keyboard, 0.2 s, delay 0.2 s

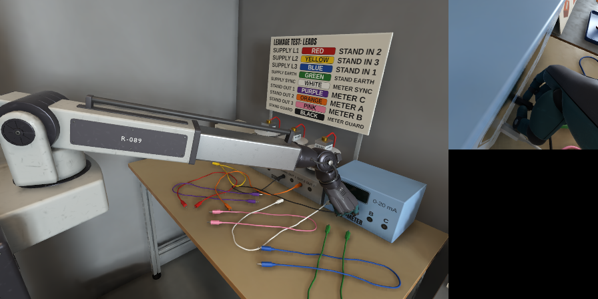R 409 522 723, 12 88 46, 64 29 -71, 0, tips 17 35 105, 19 60 103, 7 32 70, -8 29 64, -17 31 56. Base. Camera 557, 0 38 92, 100 -1 0

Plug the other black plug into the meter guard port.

> a6 r15 s3 thumb 0 -3 -1 index 0 1 1
